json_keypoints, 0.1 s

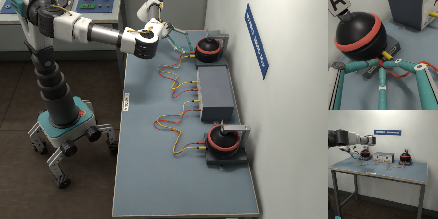R 619 -423 52, 38 -71 -59, -74 16 -66, 9, tips 0 -17 199, 6 3 197, -9 3 198. Base. Camera -284 -1325 1128, 40 49 -77, 77 -63 0
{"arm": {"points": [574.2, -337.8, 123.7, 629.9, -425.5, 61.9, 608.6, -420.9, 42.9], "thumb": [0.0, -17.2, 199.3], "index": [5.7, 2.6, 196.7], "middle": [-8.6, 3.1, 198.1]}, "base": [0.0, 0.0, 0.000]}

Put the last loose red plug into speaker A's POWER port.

{"arm": {"points": [573.0, -337.2, 123.0, 625.3, -424.1, 58.2, 610.6, -421.0, 45.1], "thumb": [0.0, -16.8, 199.2], "index": [-5.3, 1.7, 193.8], "middle": [-0.5, 3.8, 196.1]}}
